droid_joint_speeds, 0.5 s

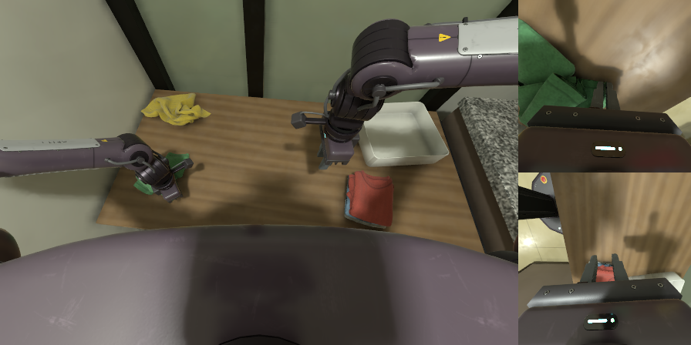R joints 115 44 -117 126 -72 9 79, 380 -164 253, 0 -1 -100, 100 0 0, 26. L joints 78 58 -124 104 -47 -20 72, 378 294 15, 6 4 -100, -86 -50 -7, 5. Torso joints 812. Base. Head 0 64. Camera 117 0 721, 43 0 -90, 0 -100 0

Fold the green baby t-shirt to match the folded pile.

[-0.03, 0.17, 0.00, 0.03, 0.10, -0.02, -0.08, 0.63, 0.17, 0.10, 0.10, 0.19, -0.27, 0.06, 0.07, 1.00, 0.000, 0.000, 0.000, 0.000, 0.00, 0.00]
